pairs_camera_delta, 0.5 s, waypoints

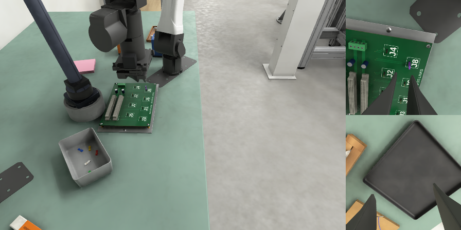R -130 235 220, 0 73 68, 66 -51 56, 75. L -88 -105 649, 2 75 67, 100 3 -7, 18. Camera 438, -2 -72 -70

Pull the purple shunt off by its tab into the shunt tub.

L: position x=+10 y=+12 z=+17 rotation rx=+2.6 ry=-1.3 rz=-0.9
